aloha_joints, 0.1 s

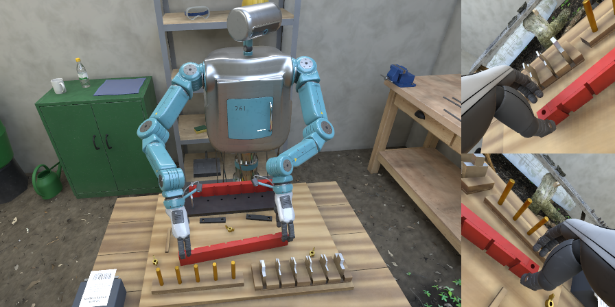R joints 59 35 -56 66 48 -54 21, 635 -280 945, -1 0 -100, 99 11 -1, 46, tips 15 17 125, 21 77 125, 4 77 125. L joints 59 5 -62 65 17 -74 60, 602 43 936, -1 0 -100, -99 -12 1, 46, tips 15 -16 124, 22 -78 125, 4 -77 125. Torso joints 394. Base. Camera 1266 -168 1716, -83 6 -56, 9 100 -3
[1.028, 0.093, -1.083, 1.138, 0.304, -1.296, 1.048, 0.48, 0.015, -0.016, 0.124, 0.022, -0.078, 0.125, 0.004, -0.077, 0.125, 1.036, 0.611, -0.986, 1.156, 0.834, -0.943, 0.370, 0.48, 0.015, 0.017, 0.125, 0.021, 0.077, 0.125, 0.004, 0.077, 0.125, 0.394, 0.000, 0.000, 0.000]

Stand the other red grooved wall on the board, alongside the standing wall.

[1.026, 0.094, -1.084, 1.144, 0.300, -1.295, 1.051, 0.48, 0.015, -0.016, 0.125, 0.022, -0.078, 0.125, 0.005, -0.077, 0.125, 1.036, 0.586, -0.987, 1.093, 0.845, -0.902, 0.325, 0.48, 0.015, 0.016, 0.125, 0.021, 0.077, 0.125, 0.004, 0.077, 0.125, 0.394, 0.000, 0.000, 0.000]
